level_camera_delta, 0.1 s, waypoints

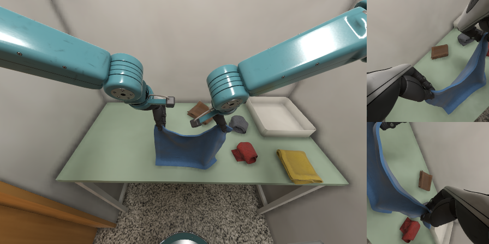R 137 343 304, 39 91 -12, -10 17 98, 0, tips 15 39 124, 22 50 125, 5 47 125. L -76 334 303, 6 98 -18, -10 -18 -98, 0, tips 12 -42 125, 21 -49 125, 2 -51 126. Base. Head -5 46. Camera 1365, 0 72 69, 100 0 0

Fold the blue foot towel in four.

R500510540504500502500t505532484i497478488m500489494 L500510540506500499501t507465482i497520489m504511493 B500500500 E501500
